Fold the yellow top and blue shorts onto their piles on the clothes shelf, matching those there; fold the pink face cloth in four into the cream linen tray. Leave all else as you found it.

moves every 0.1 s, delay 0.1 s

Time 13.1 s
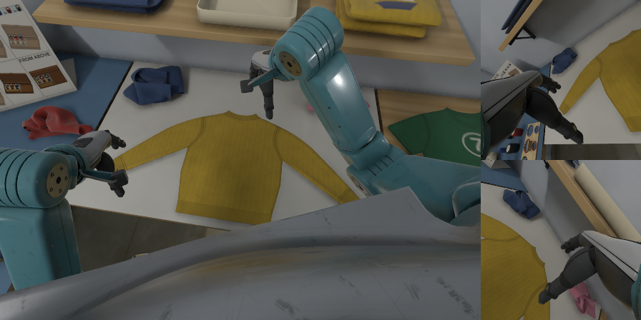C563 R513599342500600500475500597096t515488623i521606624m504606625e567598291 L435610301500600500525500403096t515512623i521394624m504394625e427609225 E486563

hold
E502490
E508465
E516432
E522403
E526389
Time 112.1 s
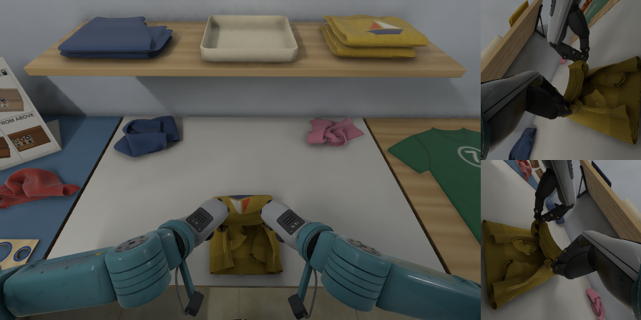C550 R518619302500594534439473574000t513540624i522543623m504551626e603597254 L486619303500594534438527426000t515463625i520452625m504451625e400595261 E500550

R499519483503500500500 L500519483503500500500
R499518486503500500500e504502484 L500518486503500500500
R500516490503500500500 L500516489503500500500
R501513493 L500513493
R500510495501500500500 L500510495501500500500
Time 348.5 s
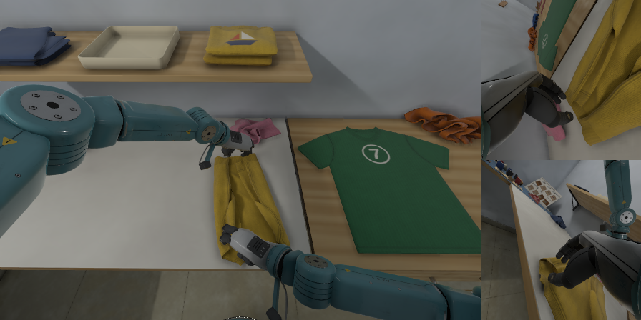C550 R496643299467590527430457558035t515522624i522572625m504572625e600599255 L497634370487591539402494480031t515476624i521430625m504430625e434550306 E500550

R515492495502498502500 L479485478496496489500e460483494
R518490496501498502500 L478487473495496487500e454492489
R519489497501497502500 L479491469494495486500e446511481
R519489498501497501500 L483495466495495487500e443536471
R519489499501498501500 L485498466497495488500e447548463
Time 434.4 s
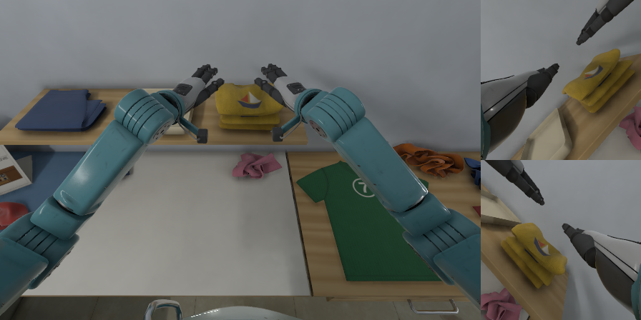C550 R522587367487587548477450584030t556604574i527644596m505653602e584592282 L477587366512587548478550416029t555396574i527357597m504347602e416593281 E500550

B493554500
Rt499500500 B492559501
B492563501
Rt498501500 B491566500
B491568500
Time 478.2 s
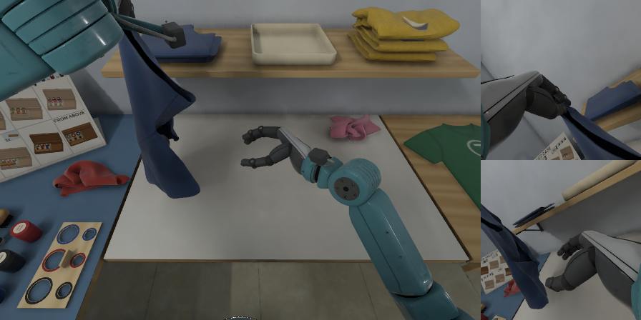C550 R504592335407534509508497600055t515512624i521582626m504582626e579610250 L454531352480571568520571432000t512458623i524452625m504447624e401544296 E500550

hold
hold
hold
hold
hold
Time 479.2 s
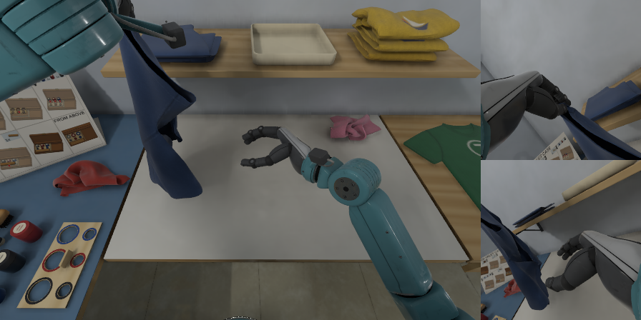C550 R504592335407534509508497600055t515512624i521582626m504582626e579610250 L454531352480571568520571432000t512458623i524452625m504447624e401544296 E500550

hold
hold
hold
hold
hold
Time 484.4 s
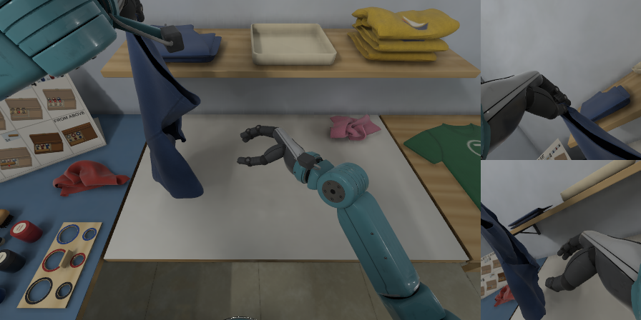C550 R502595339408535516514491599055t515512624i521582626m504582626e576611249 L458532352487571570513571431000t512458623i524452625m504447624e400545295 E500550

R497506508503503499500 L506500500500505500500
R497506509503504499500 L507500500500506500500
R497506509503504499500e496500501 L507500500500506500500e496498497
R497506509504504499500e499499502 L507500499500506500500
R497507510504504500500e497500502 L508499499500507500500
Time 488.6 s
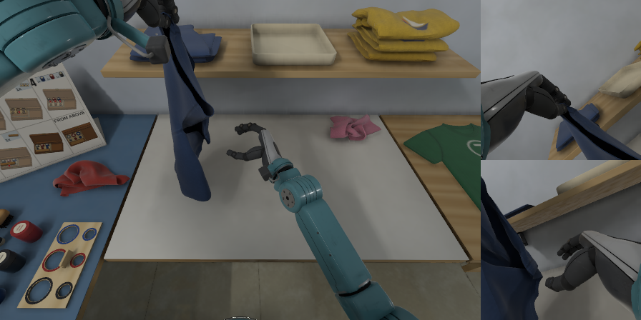C550 R497605355415532542533471590055t515512624i521582626m504582626e560613249 L471532352512571570488571430000t512458623i524452625m504447625e396547292 E500550

Re514498507
Re520497510
Re521495511
Re520494512
Re520493512
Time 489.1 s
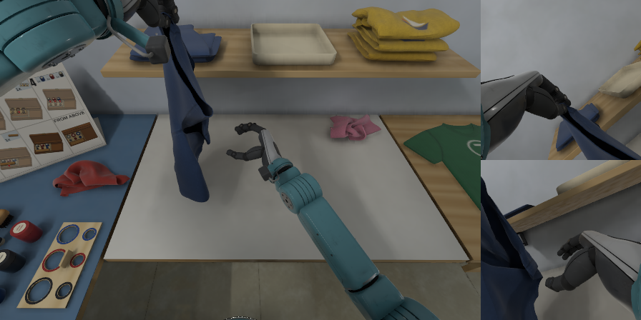C550 R497605355415532542533471590055t515512624i521582626m504582626e567611253 L471532352512571570488571430000t512458623i524452625m504447625e396547292 E500550

Re520493513
Re520491514
Re519490515 L500499500
Re519488516
Re519486518
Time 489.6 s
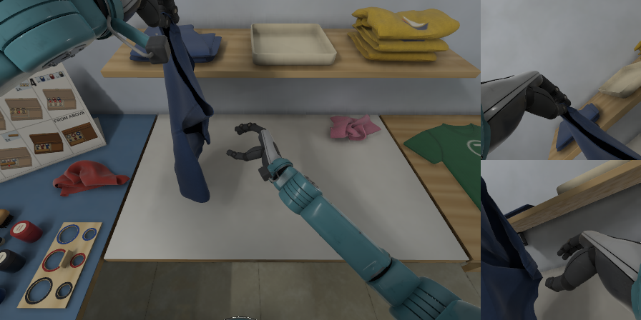C550 R497605355415532542533470590055t515512624i521582626m504582626e577607259 L471532352512571570488571430000t512458623i524452625m504447625e396547292 E500550

Re520484519
Re519481521
R500500500499500501500t500502500i500499500m500499500e515484518
R500499500499501501500t500508499i500495499m500497499e507491510
R499498499499501501500t500502500i500499500m500499500
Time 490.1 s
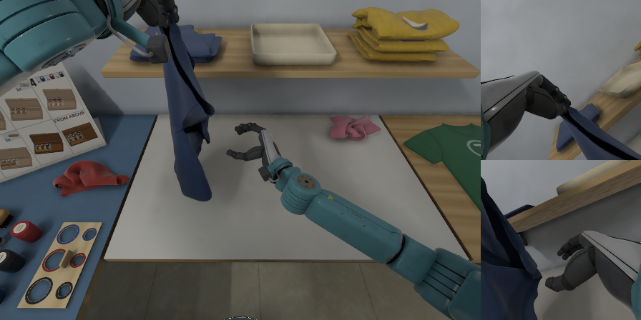C550 R497605355415532542533471590054t515512624i521582626m504582626e586599269 L471532352512571570488571430000t512458623i524452625m504447625e396547292 E500550

R498496498498502500500t500508499i500494499m500496499
R498497498498502500500t500498500i500501500m500499500
R498497498498503501500i500501500
R497497498497504502500
R496496497497504502500
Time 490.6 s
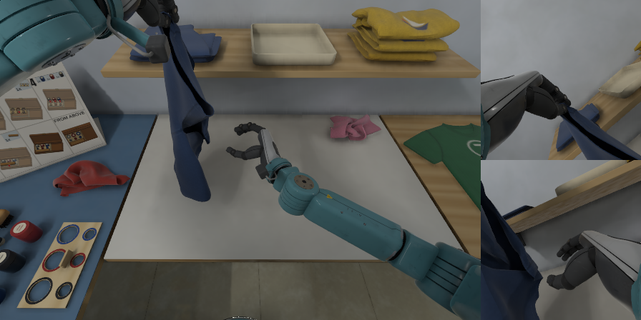C550 R497604355416532544536473589046t515518624i521578625m504579625e586598270 L471532352512571570488571430000t512458623i524452625m504447625e396547292 E500550

R496495497497504501500
R495496498496505501500
R494497499496505501500
R494498498497504501500
R494498498497504501500
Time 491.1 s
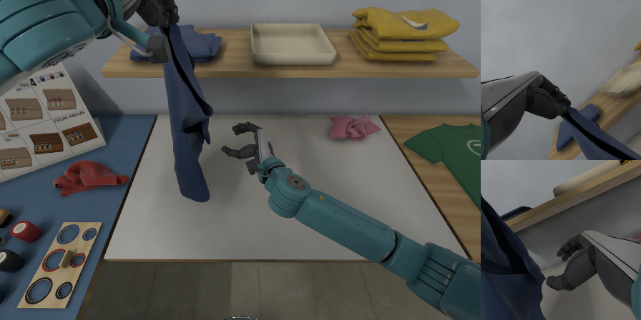C550 R494602354419533549545481587049t515515624i521579625m504579625e583600270 L471532352512571570488571430000t512458623i524452625m504447625e396547292 E500550

R494498499496505502500
R493498499496505502500
R492499499496505501500
R492500499497505501500
R492500499497505502500
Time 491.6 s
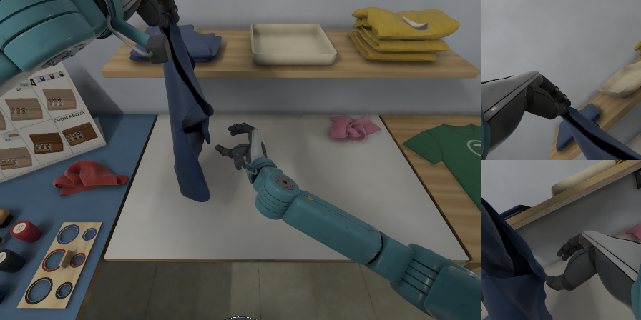C550 R491601353423534553552488584049t515515624i521579625m504579625e576601271 L471532352512571570488571430000t512458623i524452625m504447625e396547292 E500550

R492499499496505502500e487501503
R492499500496505501500
R491500500497504501500
R491500501498503501500
R491502503
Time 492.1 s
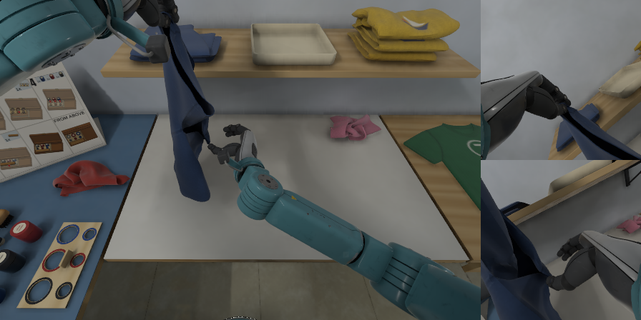C550 R487601353426536558560494580049t515515624i521579625m504579625e569602271 L471532352512571570488571430000t512458623i524452625m504447625e396547292 E500550

R490503506
R490504508
R490505508
R492505508
R493505507
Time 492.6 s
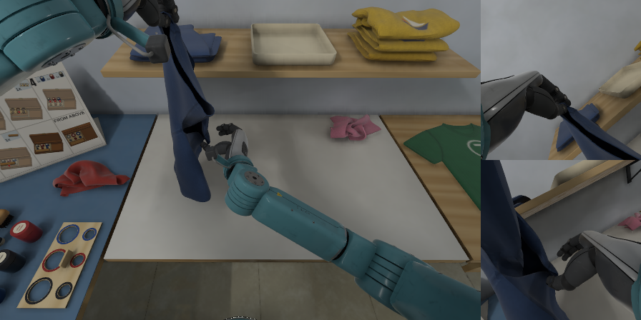C550 R482603356427536558561495579049t515515624i521579625m504579625e563602273 L471532352512571570488571430000t512458623i524452625m504447625e396547292 E500550

R494504506
R495503505
R497502503
hold
R499500500
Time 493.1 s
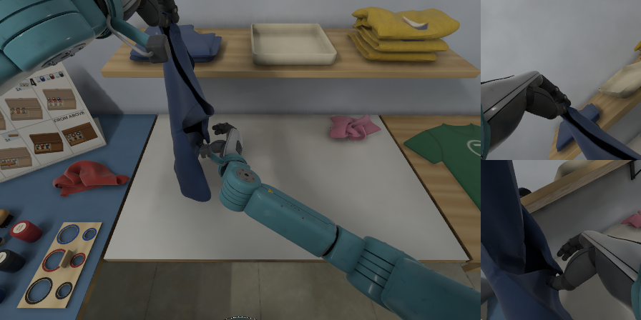C550 R479605359427536558561495579049t515515624i521579625m504579625e559601274 L471532352512571570488571430000t512458623i524452625m504447625e396547292 E500550

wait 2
Rt500503500i500497500m500498500
R499500501t500505500i500495500m500496500
R499501501m500496500
R499501501t500504500i500495500m500496500
R499501501t500503500i500496500m500496500
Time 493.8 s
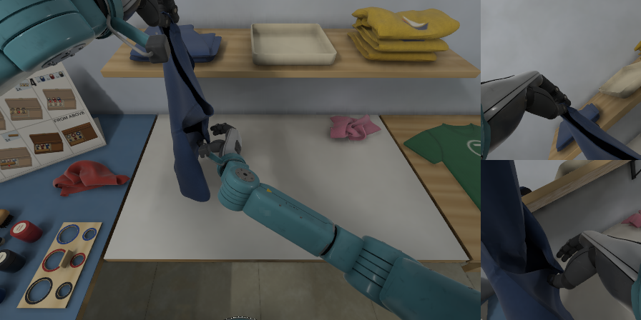C550 R478605360427536558561495579041t515519624i521575625m505575625e559601274 L471532352512571570488571430000t511458623i524452625m504447625e396547292 E500550

R498501501t500503500i500496500m500496500
R498501501500500499500t500503500i500496500m500496500
Rt500503500i500496500m500496500
Rt500503500i500496500m500496500
Rt500503500i500496500m500496500
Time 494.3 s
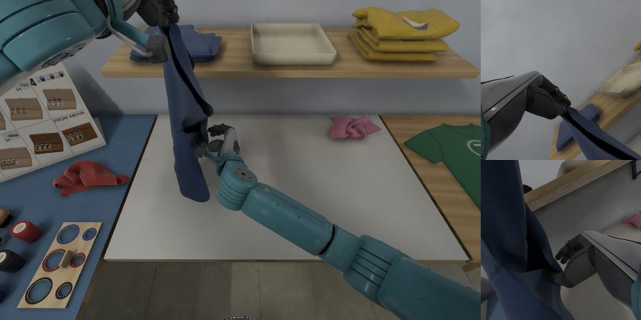C550 R478606360427536558561495579030t515524624i521568625m505569625e558601274 L471532352512571570488571430000t511458623i524452625m504447625e396547292 E500550

Rt500503500i500496500m500496500
Rt500503500i500496500m500496500
Rt500503500i500496500m500496500
Rt500504500i500496500m500496500
Ri500495500m499496500
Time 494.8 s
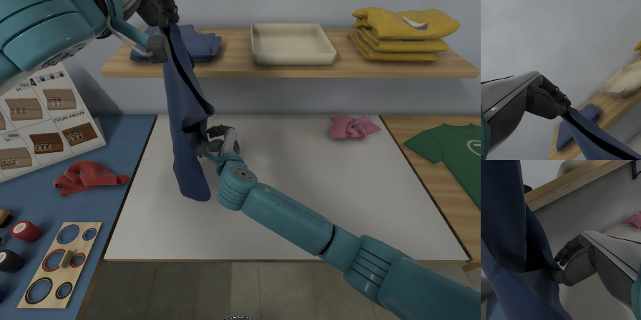C550 R478606360427536558561495579020t516528624i521562625m505563625e558601274 L471532352512571570488571430000t511458623i524452625m504447625e396547292 E500550

Rt500504500i500495500m499496500
Rt500504500i500495500m500496500
Rt500504500i500495500m500495500
Rt499504500i500495500m500495500
Rt499504500i500494500m500495500
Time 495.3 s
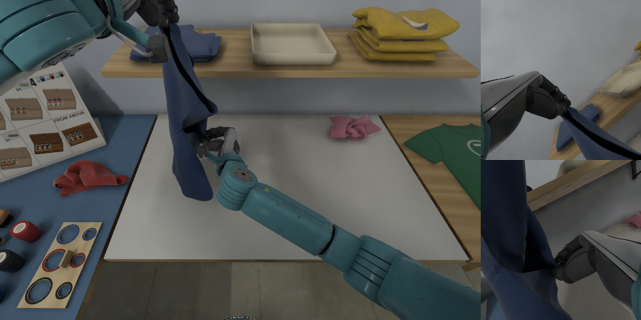C550 R478606360427536558561495579008t516533624i521555626m504557625e558601274 L471532352512571570488571430000t511458623i524452625m504447625e396547292 E500550

Rt500504500i500494499m500495500
Rt500505500i500494498m500495500
Rt500506500m500495500
Rt500505499m500498499
Rt501514496i499491497m501495497
Rt502521492i498486494m501492496
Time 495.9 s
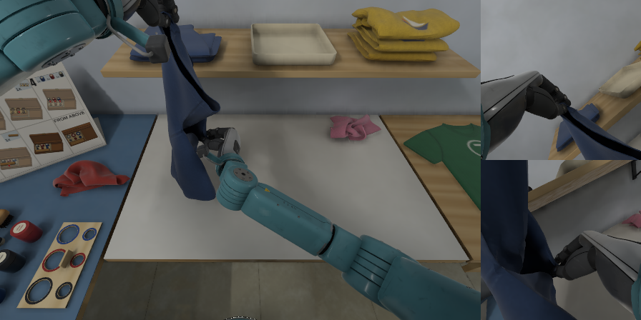C550 R478606360427536558561495579001t515535626i522551626m504551627e558601274 L471532352512571570488571430000t511458623i524452625m504447625e396547292 E500550

Rt502524491i497484493m501491496
hold
hold
hold
hold
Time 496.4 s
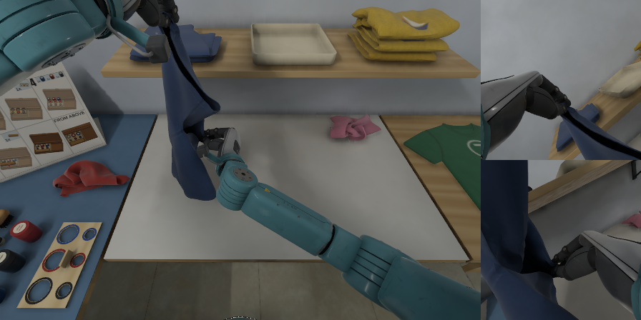C550 R478606360427536558561495579000t514536625i526547625m504550626e558601274 L471532352512571570488571430000t511458623i524452625m504447625e396547292 E500550

Ri494489495
hold
hold
hold
hold
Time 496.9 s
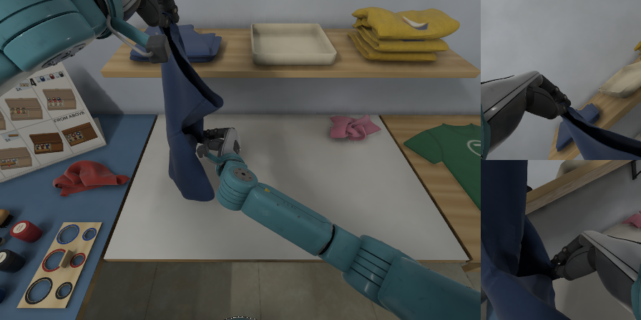C550 R478606360427536558561495579000t514536625i526547625m504550626e558601274 L471532352512571570488571430000t511458623i524452625m504447625e396547292 E500550

hold
hold
hold
hold
hold
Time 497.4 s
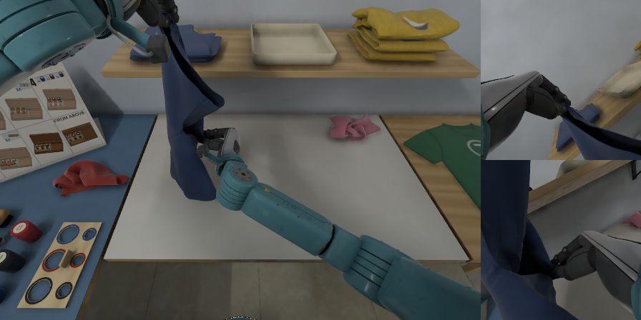C550 R478606360427536558561495579000t514536625i526547625m504550626e558601274 L471532352512571570488571430000t511458623i524452625m504447625e396547292 E500550

hold
hold
hold
R503499500501499499500e505498503 L498500499500501500500
R506497500502499498500e510497504 L495501499500502500500
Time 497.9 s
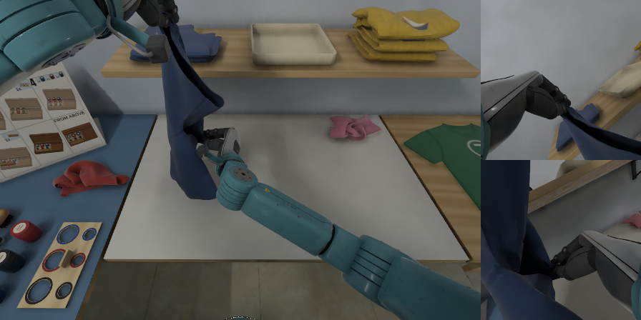C550 R478606360427536558561495579000t514536625i526547625m504550626e558601274 L471532352512571570488571430000t511458623i524452625m504447625e396547292 E500550

R508496500502498497500e512498503 L493502499500503500500
R510495500503497496500 L491503499500503500500
R512493500504496495500 L490504498500504500500
R514492500505496495500 L488505498500505501500
R515491500506495494500 L487506498500505501500
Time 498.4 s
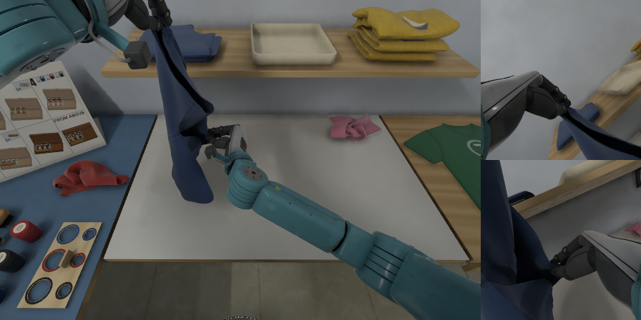C550 R482604360427538557557487581000t514536625i526547625m504550626e564600276 L467533351516571569485571431000t511458623i524452625m504447625e391548288 E500550

R516490500506494493500 L486507498500505500500
R518489500507494492500 L486508497500506500500
R518487500508493492500e528488505 L486509497500507500500
R517486499508493492500e528486506 L488510496500507500500
R516485500508493492500 L489511496499507500500
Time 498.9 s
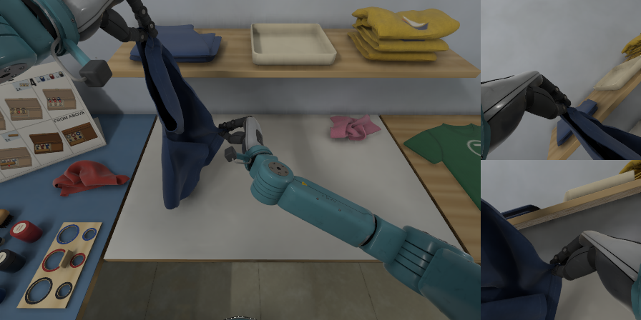C550 R491598360427541554545470584000t514536625i526547625m504550626e577596277 L461537350523571567477571433000t511458623i524452625m504447625e381550277 E500550

R515486500508493491500 L490513496499506500500
R515485500508493491500 L491513496499505500500
R515485499508493491500 L492514495499505501500
R515485499508493491500m500492496 L492515495499505501500
R514485500508493491500 L493516495499504500500
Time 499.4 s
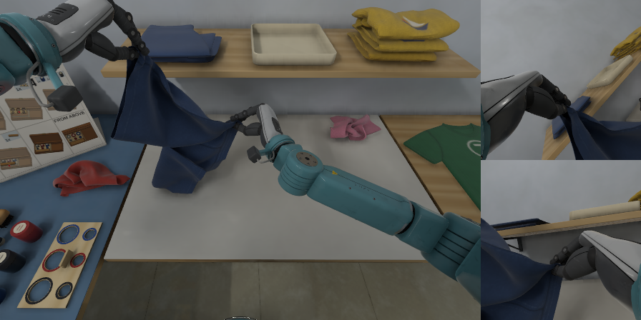C550 R499591359427545551529452583000t514536625i526547625m504550626e590589279 L456544348529572563469570435000t511458623i524452625m504447625e374550267 E500550

R513484500508493491500 L493516495499504500500
R512484500508493491500 L494517495499505501500
R511483499508493492500 L494518495498505501500
R510483499508493492500 L495518495499504501500
R509482500507493491500 L495519495499504500500
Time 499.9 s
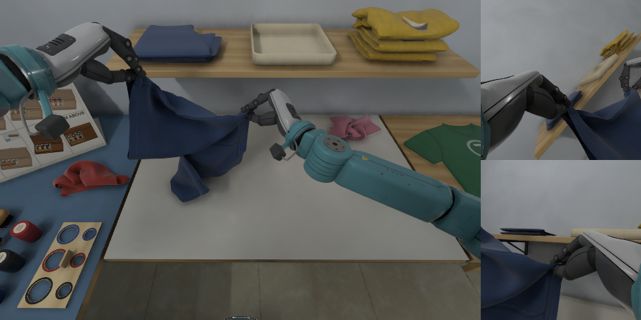C550 R506583359428549549510437577000t514537625i526547625m503550626e600580280 L452552345534573559463568437000t511458623i524452625m504447625e370550259 E500550

R507481500507493491500e515474506 L497520495499505500500
R505480499508493491500e513474506 L497520495499505501500
R503480499508493491500e510475505 L498521495499505501500
R501478499508493491500e508474506 L499521496499504501500
R500476499508493491500 L503522496499505500500
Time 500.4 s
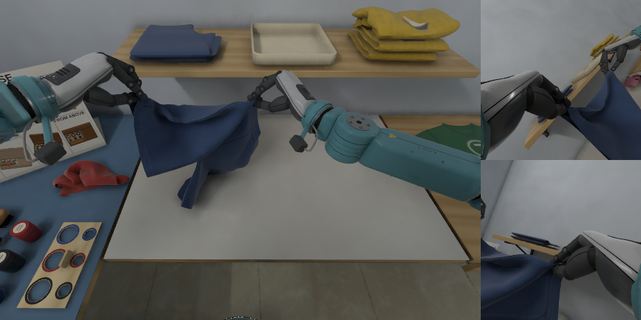C550 R509573359431554548489427567000t514537625i526547625m503550626e607568283 L451563342538574555458567439000t511458623i524452625m504447625e368550253 E500550

R500475499508493491500 L506523496499505500500
R500474499508493491500 L509524496499505501500
R501473499507493492500 L511524496499505501500
R500473499507494492500 L512523497499505501500
R500475499506494493500 L512522497499504501500
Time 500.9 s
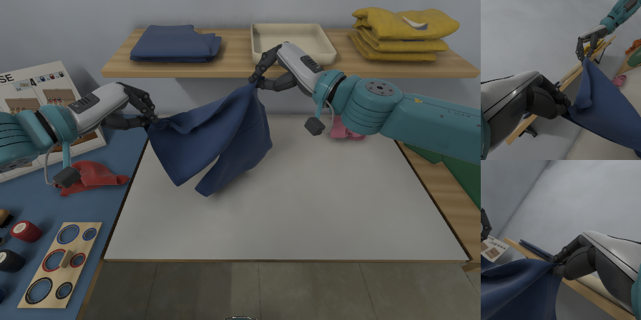C550 R509560358434558547469421554000t514537625i526547625m503550626e611553286 L454575340542575551452566442000t511458623i524452625m504447625e369554253 E500550

R500477499506495494500 L512520498499504500500
R500479499505495494500 L512518498499503500500
R500482499504496495500 L511515498499503501500
R500484499504497496500 L509514498
R500487499503497497500 L507511499500502500500
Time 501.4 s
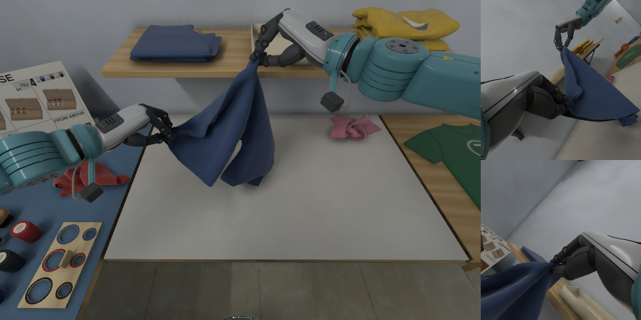C550 R509548358437561548456421542000t514537625i526547625m503550626e611539287 L461585339544577546447564444000t511458623i524452625m504446625e372560257 E500550

R500489500502498497500 L506509499500502500500
R500494500501499498500
R500498500
hold
L500500500
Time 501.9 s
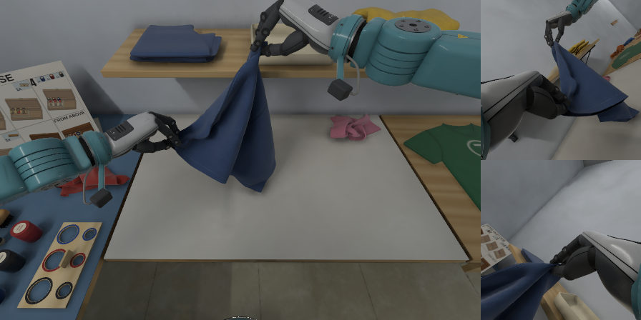C550 R509544358438562548452421538000t514537625i526547625m503550626e611533286 L463589338545577545446564446000t511458623i524452625m504446625e373562258 E500550

hold
hold
hold
hold
hold
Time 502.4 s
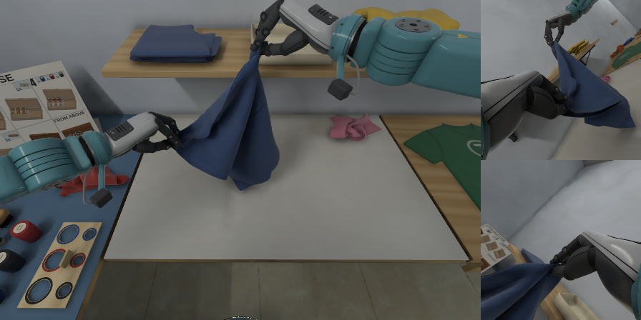C550 R509544358438562548452421538000t514537625i526547625m503550626e611533286 L463589338545577545446564446000t511458623i524452625m504446625e373562258 E500550

hold
hold
hold
hold
hold
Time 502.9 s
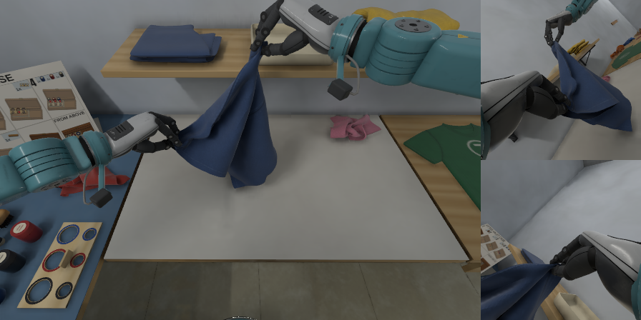C550 R509544358438562548452421538000t514537625i526547625m503550626e611533286 L463589338545577545446564446000t511458623i524452625m504446625e373562258 E500550

hold
hold
hold
hold
hold
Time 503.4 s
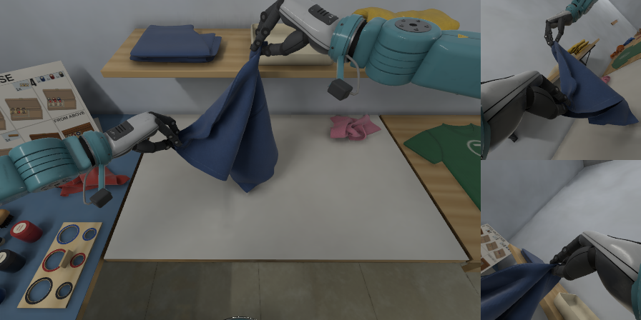C550 R509544358438562548452421538000t514537625i526547625m503550626e611533286 L463589338545577545446564446000t511458623i524452625m504446625e373562258 E500550

hold
hold
hold
hold
hold
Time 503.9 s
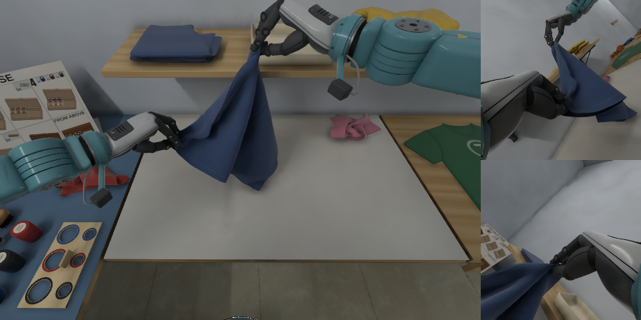C550 R509544358438562548452421538000t514537625i526547625m503550626e611533286 L463589338545577545446564446000t511458623i524452625m504446625e373562258 E500550

hold
hold
hold
hold
hold
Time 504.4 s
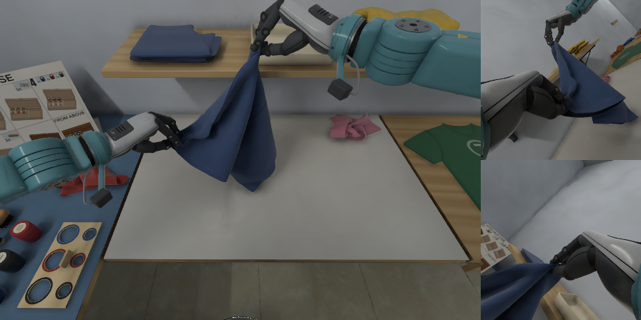C550 R509544358438562548452421538000t514537625i526547625m503550626e611533286 L463589338545577545446564446000t511458623i524452625m504446625e373562258 E500550

hold
hold
hold
hold
hold
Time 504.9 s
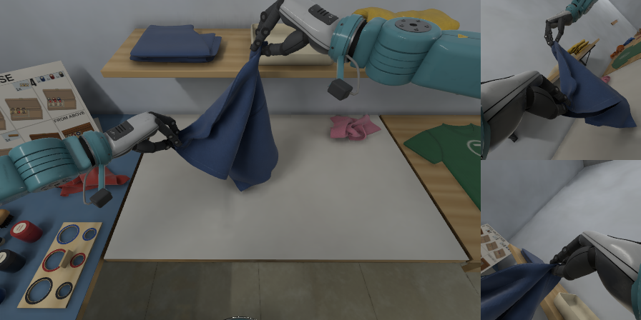C550 R509544358438562548452421538000t514537625i526547625m503550626e611533286 L463589338545577545446564446000t511458623i524452625m504446625e373562258 E500550

hold
hold
hold
hold
hold
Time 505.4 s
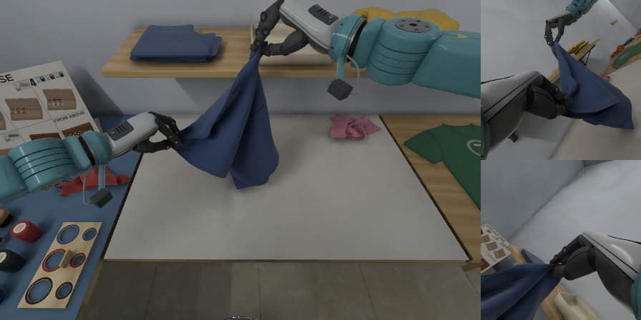C550 R509544358438562548452421538000t514537625i526547625m503550626e611533286 L463589338545577545446564446000t511458623i524452625m504446625e373562258 E500550

R501499500500498500500 L503502499
R501499499500496500500 L506505498500499500500
R502498499500494500500 L510508497
R503498499500492499500 L512509496500499500500e507515502
R504498499500491499500 L515511495500498500500e509518502
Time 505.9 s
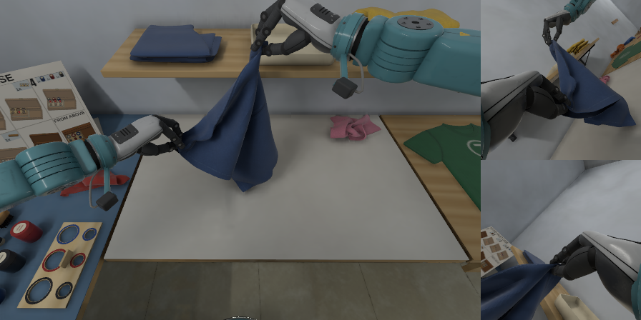C550 R509544357435562545450421536000t514537625i526547625m503550626e611533286 L465591338545577546446564445000t511458623i524452625m504446625e374565258 E500550

R505498499500490499500 L516512494
R505498499500490499500 L517513494500498500500
R504498499500490499500 L517513495500498500500
R504498499499489500500 L517513495500498500500
R504498500499489500500 L517513494500498500500
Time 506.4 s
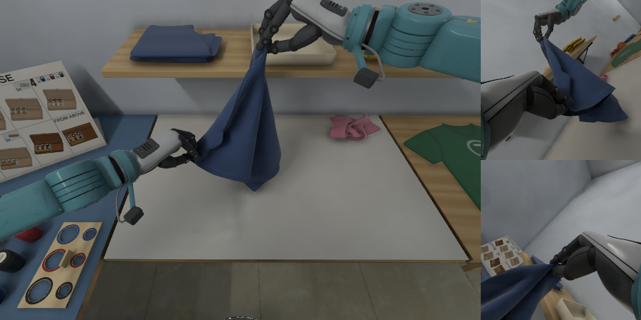C550 R511543356430563533443422526000t514537625i526547625m503550626e611532287 L474597335543577547448564443000t511458623i524452625m504446625e380576259 E500550

R504498500500490499500 L517513494
R504498499500490499500e494501505 L517513494500498500500
R504497499500490499500e494503505 L516513495
R503498500500491500500e492502507 L514511495500498500500m500507497
R502497500500493500500 L510509496
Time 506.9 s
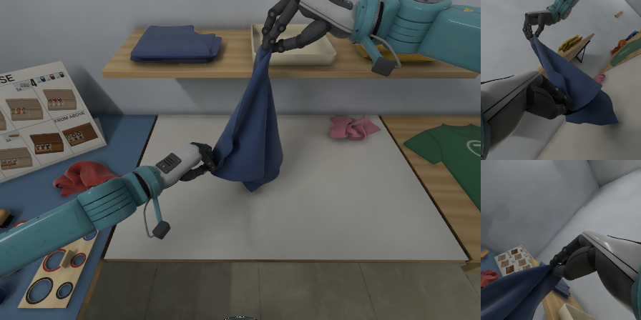C550 R513543356426564520438423516000t514537625i526547625m503550626e608533289 L482603332542577548450564442000t511458623i524452625m504446625e388587258 E500550

R502497500500496500500 L507507497
R502498499500498500500 L504505499t506482493
hold
hold
hold
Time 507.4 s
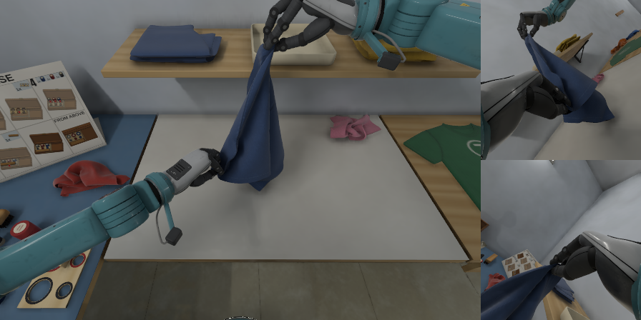C550 R514542355424564514437423511000t514537625i526547625m503550626e606533291 L486606331541577549451564441000t511458623i524452625m504446625e391591257 E500550

R500498500
hold
hold
hold
L496502498500499500500t506483493m501507497
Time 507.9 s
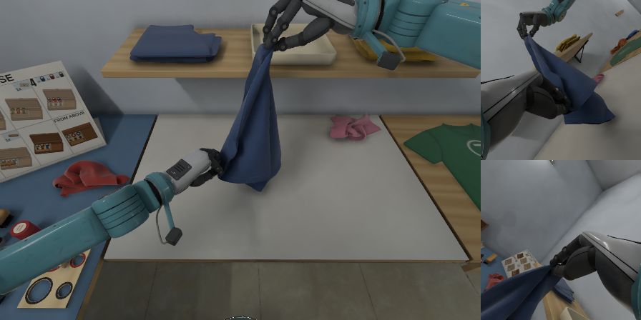C550 R514542355424564514437423511000t514537625i526547625m503550626e606533291 L486606331541577549451564441000t511458623i524452625m504446625e391591257 E500550

L493503496t505493497i497504498m500499499
L491503494t504513501i498485502m500485501
L490502495499500499500t504526501i500470502m500479500
L490502497497499497500t504529501i499471500m501484499
L490499498496498496500t501518500m500488499
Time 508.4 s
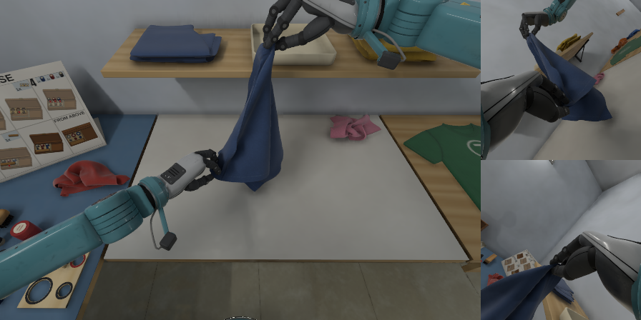C550 R514541355424564514437423511000t514537625i526547625m503550626e606533291 L483607329541576549452564441019t514469624i522438627m504432626e389591254 E500550

L489499497496498495500t500507500
L488499498496498494500i499499499m500498500
L487499498495498493500
L487498499494498493500
L487497499494497493500
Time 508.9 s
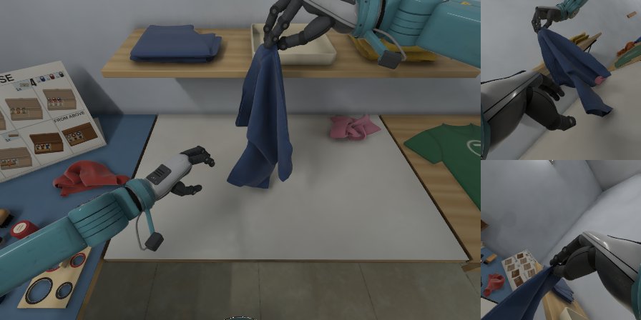C550 R514542355424564514437423511000t514537625i526547625m503550626e606533291 L477607328547576545460564434051t515486624i521421625m504421625e385588249 E500550

L488497499494497492500
L489497499494497491500
L490497499494497492500
L492498500494497492500
L493498500493497492500
